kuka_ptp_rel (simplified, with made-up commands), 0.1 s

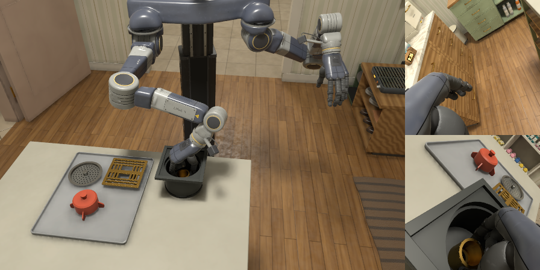R joints 11 85 -101 75 70 -111 151, 504 -124 47, 2 0 -100, 5 -100 0, 23, tips 15 21 124, 14 72 126, 6 45 63, -10 43 56, -22 42 51. L joints 93 68 -46 118 78 -102 10, 354 399 225, 0 0 -100, -100 0 0, 96, tips 15 12 123, 21 -106 124, 4 -106 125, -13 -107 122, -28 -104 102. Torso joints 564. Base. Camera 1313 -158 904, -76 9 -65, 13 99 -1

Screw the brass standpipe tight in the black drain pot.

R: PTP_REL {A1 -1.05, A2 1.46, A3 -1.66, A4 -2.65, A5 4.62, A6 0.18, A7 3.16}
R: GRIP(8.0)
L: PTP_REL {A1 -0.19, A2 0.53, A3 0.39, A4 -0.23, A5 0.43, A6 -0.21, A7 0.24}
SET_torso({t1 -2.9})
